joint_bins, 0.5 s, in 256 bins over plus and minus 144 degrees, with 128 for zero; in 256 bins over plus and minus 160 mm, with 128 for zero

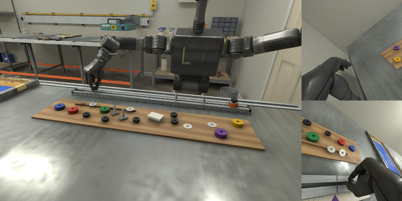R joints 135 90 -116 121 -125 77 -117, 474 -469 34, 3 -7 -100, 86 -51 7, 0, tips 14 37 124, 16 55 126, 6 44 67, -10 42 60, -21 40 54. L joints 136 60 -69 85 86 -106 24, 504 381 333, 0 0 -100, -100 0 0, 96, tips 15 12 123, 21 -106 124, 4 -106 125, -13 -107 122, -28 -104 102. Torso joints 132. Base. Camera 1186 -51 337, -89 -17 -42, -20 98 2

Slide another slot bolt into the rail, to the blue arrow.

130 116 124 136 129 133 147 0 129 132 127 129 124 126 128 128 125 128 129 126 128 129 126 129 128 127 128 128 128 128 255 128 128 128 128 128 128 128 128 128 128 128 128 128 128 128 128 128 128 128
